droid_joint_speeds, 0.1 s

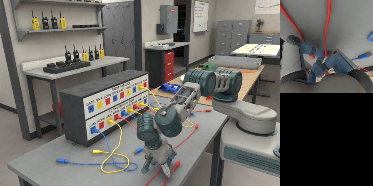R joints 23 -105 71 54 54 83 72, 351 278 9, 3 -51 -86, 74 -57 36, 23, tips 0 -25 127, -23 0 99, 0 17 156, -20 0 157. Torso joints 585. Base. Camera -8 963 571, 54 -78 -31, -83 -56 -2

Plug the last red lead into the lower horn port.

[0.00, 0.00, 0.00, 0.00, 0.00, 0.00, 0.00, 0.95, 0.000, 0.000, 0.000, 0.000, 0.000, 0.000, 0.000, 0.000, 0.000, 0.000, 0.000, 0.000, 0.000, 0.000, 0.000, 0.00]
